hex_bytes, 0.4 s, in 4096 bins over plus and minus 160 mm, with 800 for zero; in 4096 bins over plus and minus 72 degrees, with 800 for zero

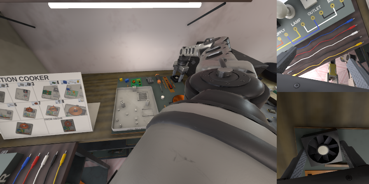R 315 451 621, 0 100 1, 32 0 -95, 72. L -468 205 -90, 0 100 0, 62 0 79, 110. Base. Head -52 45. Camera 1286, 0 71 71, 100 0 0

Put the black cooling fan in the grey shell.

7FF7FF7C5800800800651800800800800800800000800800800800800
